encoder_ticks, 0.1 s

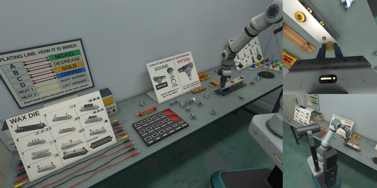R joints 81 28 114 0 38 111, 138 -475 79, 0 0 -100, 20 98 0, 27. Torso joints 466. Base. Camera 723 513 670, 1 -85 -53, -100 4 -9
2966,2371,3341,2045,2479,3314,27,466,0,0,2048

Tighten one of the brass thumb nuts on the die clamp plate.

2965,2371,3341,2045,2478,3274,18,466,0,0,2048
